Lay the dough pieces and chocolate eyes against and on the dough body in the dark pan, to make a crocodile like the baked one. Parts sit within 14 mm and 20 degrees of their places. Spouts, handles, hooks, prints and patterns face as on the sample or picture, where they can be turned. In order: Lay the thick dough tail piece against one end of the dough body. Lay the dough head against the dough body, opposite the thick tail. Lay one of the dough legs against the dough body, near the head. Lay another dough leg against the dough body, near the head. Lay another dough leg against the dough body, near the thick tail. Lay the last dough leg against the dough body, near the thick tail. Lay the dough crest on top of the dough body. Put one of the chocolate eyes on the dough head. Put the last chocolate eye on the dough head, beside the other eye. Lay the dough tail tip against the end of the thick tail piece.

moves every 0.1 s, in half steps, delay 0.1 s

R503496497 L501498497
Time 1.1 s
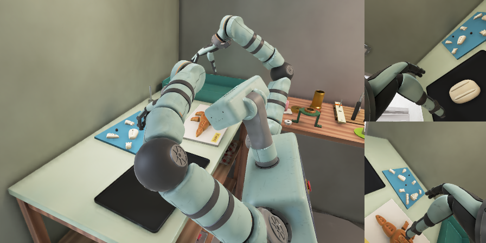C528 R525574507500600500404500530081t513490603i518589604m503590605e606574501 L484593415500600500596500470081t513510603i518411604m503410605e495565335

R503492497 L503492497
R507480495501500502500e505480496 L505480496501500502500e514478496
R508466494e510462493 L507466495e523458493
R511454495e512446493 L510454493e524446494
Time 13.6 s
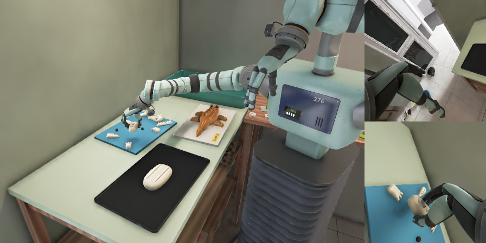C528 R451629481501598521400500505033t513515604i518560605m503560605e514600531 L546550377500600500574500568081t513510603i518411604m503410605e631515360

R529488403500516500500
R529492403500516500500e470522404
R529496403499516498500
R531496402497516499500e477498405
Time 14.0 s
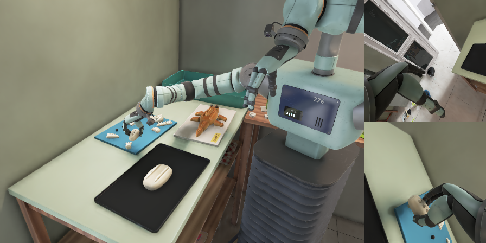C528 R457628460504598521402500517032t513515604i518560605m503560605e507604510 L546550377500600500574500568081t513510603i518411604m503410605e631515360

R531494402498516501500e474468413
R529494403500516500500e473446416
R529496405500516500500t500506500i500496500m500497499e480440411
R529496405498518501500e488442405
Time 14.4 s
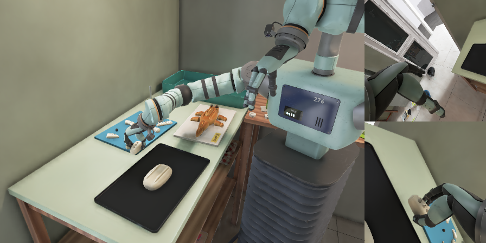C528 R462628438507598520404500530032t513516604i518560605m503560605e502593491 L546550376500600500574500568081t513510603i518411604m503410605e631514360

R531496404498518501500e499446399
R529500405498516501500e510454394
R529506410498514501500e521462396
R527514419498512501500e529480405
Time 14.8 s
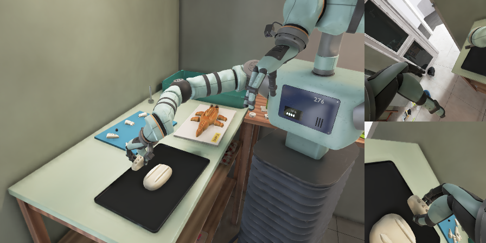C528 R467629419509598519409500541031t513516605i518559605m503560605e502585474 L546550376500600500574500568081t513510603i518411604m503410605e631514360

R519522442
R512528467
R507518486
hold
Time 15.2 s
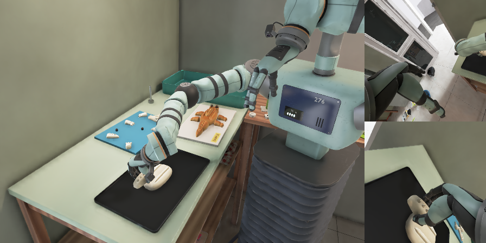C528 R471634405510598519411500546031t513516605i518559605m503560605e508584459 L546550376500600500574500568081t513510603i518411604m503410605e631514360

hold
hold
hold
hold
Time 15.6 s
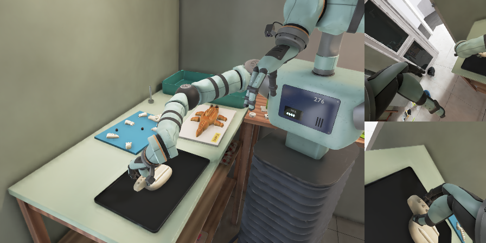C528 R471635405510598518411500546031t513516605i518559605m503560605e508584458 L546550376500600500574500568081t513510603i518411604m503410605e631514360

R501516502
R500536504
R502542504500502500500
R503538501
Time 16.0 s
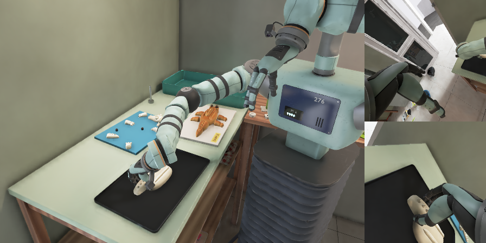C528 R471641405510598518411500546031t513516605i518559605m503560605e508587458 L546550376500600500574500568081t513510603i518411604m503410605e631514360

R503530501
R503518501t499506499i500496499m500497499
R503506503
hold
